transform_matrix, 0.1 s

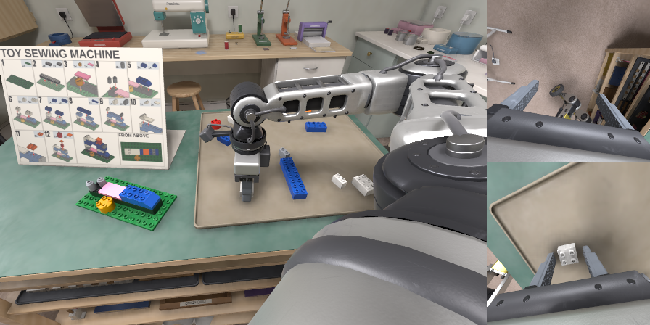R 322 -314 26, 0 0 -100, 65 -76 0, 52. L 301 471 123, 0 0 -100, 72 -69 0, 110. Base. Head -47 42. Camera 97 -61 406, 51 -54 -67, -73 -68 0
right matrix: 0.757 0.653 0.001 0.322 0.653 -0.757 -0.001 -0.314 0.001 0.001 -1.000 0.026; gripper: 0.052
left matrix: 0.693 0.721 0.002 0.301 0.721 -0.693 0.001 0.471 0.002 0.001 -1.000 0.123; gripper: 0.110
base: 0.000 0.000 0.000
head: -0.820 0.734

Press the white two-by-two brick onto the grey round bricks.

right matrix: 0.757 0.653 0.003 0.322 0.653 -0.757 -0.001 -0.313 0.001 0.003 -1.000 0.024
left matrix: 0.692 0.721 0.002 0.301 0.721 -0.693 0.001 0.471 0.002 0.001 -1.000 0.123
